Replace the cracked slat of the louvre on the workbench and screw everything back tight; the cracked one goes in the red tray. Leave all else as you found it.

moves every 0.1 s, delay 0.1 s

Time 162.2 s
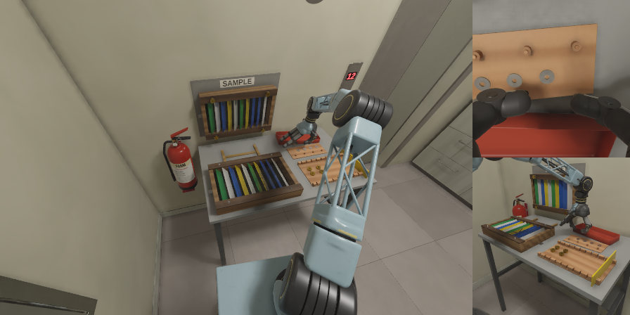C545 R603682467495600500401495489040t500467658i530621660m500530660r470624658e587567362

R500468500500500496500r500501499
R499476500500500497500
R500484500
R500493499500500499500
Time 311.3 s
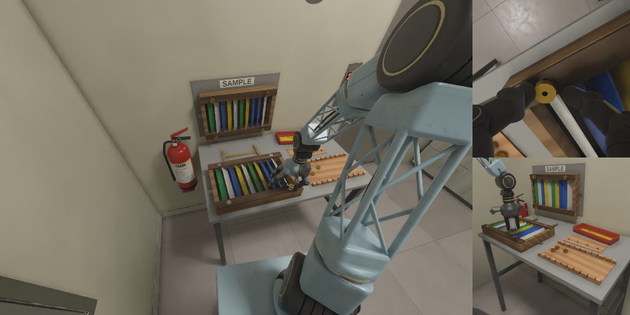C545 R562677377500600500405500532035t500467677i530598675m500525678r470598675e560514308

R476501497t500502498i500516490r500516490
R479501509t500503499i500514490r500514490
R484500518t500504499i500513490r500511491
R494500525r500508493
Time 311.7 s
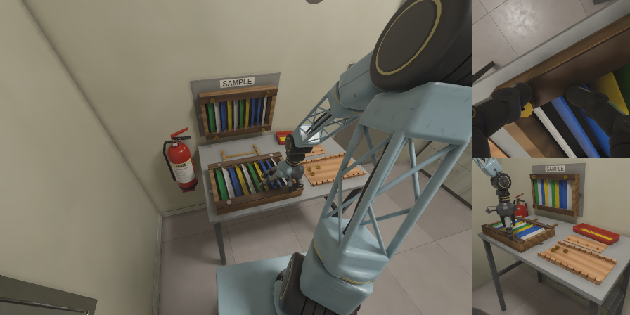C545 R554677377500600500405500532038t500467675i530617663m500528678r470618662e558514310

R505501528t500502500
R516501521i500502498
R521500513t500499501
R523500501500500500500
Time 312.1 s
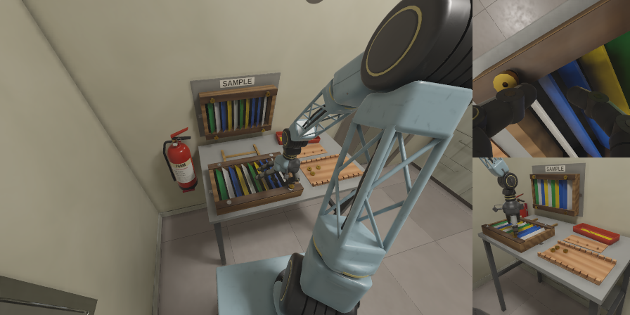C545 R557677385500600500405500532033t500472674i530624657m500528678r470624657e561517314

R521500491t500497502
R513500481t500496502
R505501476t500496502
R494502473t500497501
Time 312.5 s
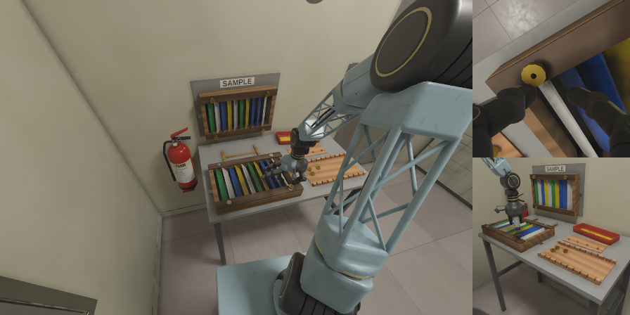C545 R564677382500600500405500531037t500469676i530624657m500528678r470624657e562515311

R485502476
R479501486
R477500497t500503499
R479500509t500504499
